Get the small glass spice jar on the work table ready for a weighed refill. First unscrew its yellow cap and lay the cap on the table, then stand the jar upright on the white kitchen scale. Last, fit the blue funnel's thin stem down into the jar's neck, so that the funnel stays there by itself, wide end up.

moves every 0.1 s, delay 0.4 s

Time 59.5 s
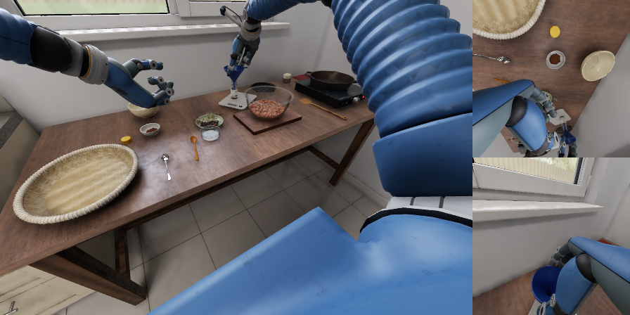C542 R500563505462591516536498593102t526510698i542638700m511636699r482569590e552485358 L431549418543494590483401502040t526458698i542392699m512392699r482436606e384469259

Rt500499500i500502500m500502500
Rt500498500i500503500m500503500
Rt500497500i500504500m500504500
Rt500493500i500508500m500510500r500498504
Rt501489500i500511500m500513500r500497509
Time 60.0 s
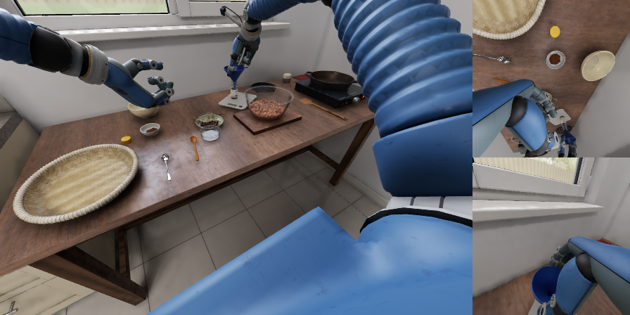C542 R500563505462591516536498593103t525508698i542639699m511636699r482569590e552485358 L431549418543494590483401502040t526458698i542392699m512392699r482436606e384469259

Rt501493500i500508500r500496510
Rr500498510
Rr500499508
R500489496t500499500i500502500m500502500
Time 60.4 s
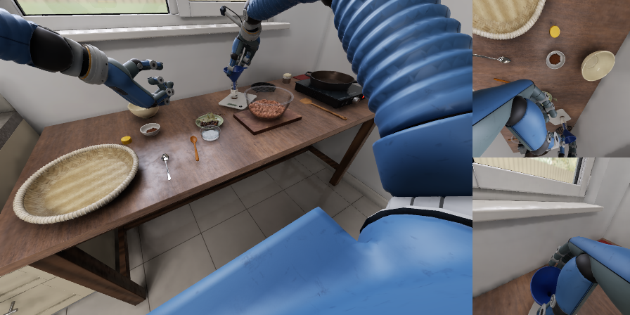C542 R500563505462591516536498593112t525505698i542644700m511642699r482568590e552485358 L431549418543494590483401502040t526458698i542392699m512392699r482436606e384469259

R501474493e502504503
R503461483r500500501
R507455469
R511458456
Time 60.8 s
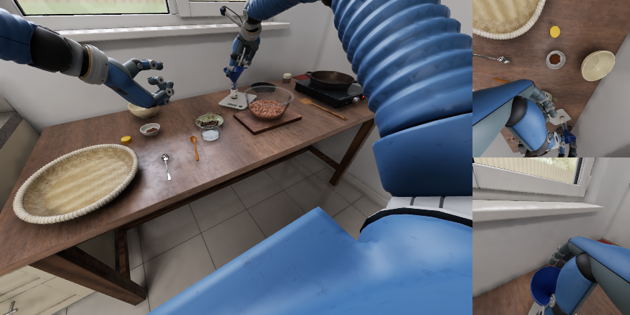C542 R500563505462591516536498593128t526497698i542652700m511652699r482564603e552485358 L431549418543494590483401502040t526458698i542392699m512392699r482436606e384469259

R513464448
R512470449
R510476454
R507483466
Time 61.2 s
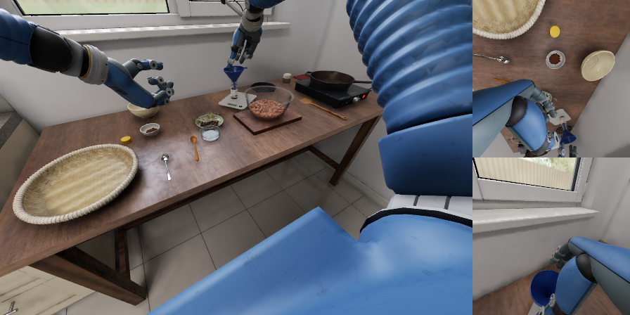C542 R501552500462591517536498593131t526496698i542654700m511653699r482564606e556477353 L431549418544494590483401502040t526458698i542392699m512392699r482436606e384469259

R504491481 L499499499
hold
hold
hold
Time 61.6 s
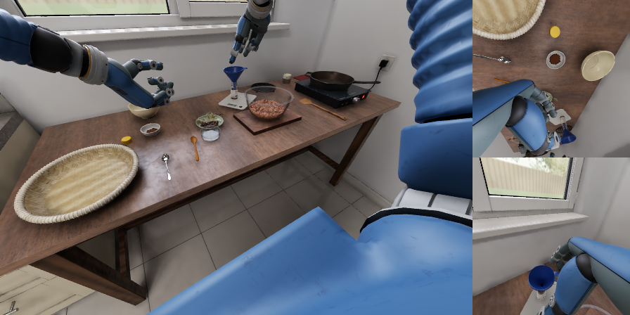C542 R505541483462590519536496593131t526496698i542654700m511653699r482564606e562459338 L431549418544494590483401502040t526458698i542392699m512392699r482436606e384470260

hold
hold
R499497497 L500498498
R498497497
